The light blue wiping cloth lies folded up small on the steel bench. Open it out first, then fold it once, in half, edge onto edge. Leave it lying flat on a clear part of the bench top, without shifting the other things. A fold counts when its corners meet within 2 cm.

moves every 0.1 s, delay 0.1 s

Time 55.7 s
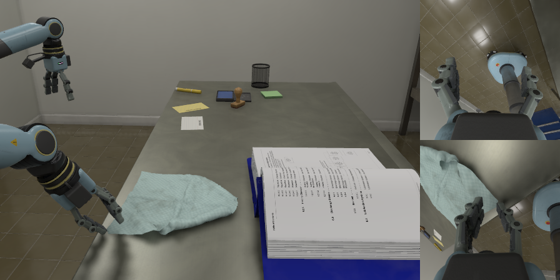C523 R449612408540587530432550447026e393526328 L371595564500600501576500435104e319547503

R498496498
R493487493
R490479491
R492474493499498500500
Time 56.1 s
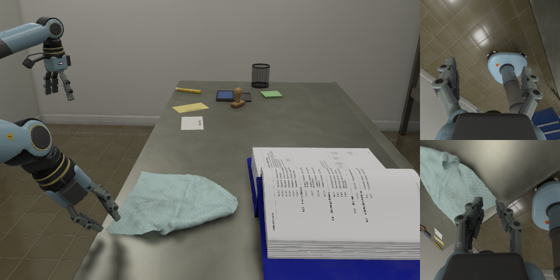C523 R447609406540587530432550447026e395523325 L371595564500600501576500435104e319547503

R498475498498495500500
R507482504496490501500
R514489509494486501500
R519494511494484501500
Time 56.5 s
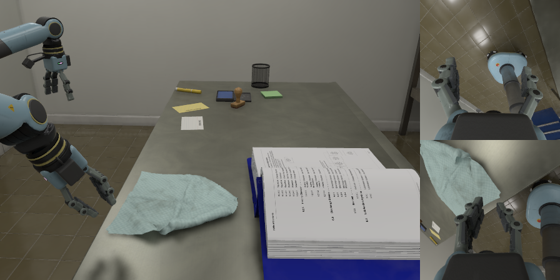C523 R448600406536588531437547438026e407511321 L370595564500600501576500435104e319547503

R520496511494483501500
R520496511493483502500
R520497512493483501500
R520497512493483501500
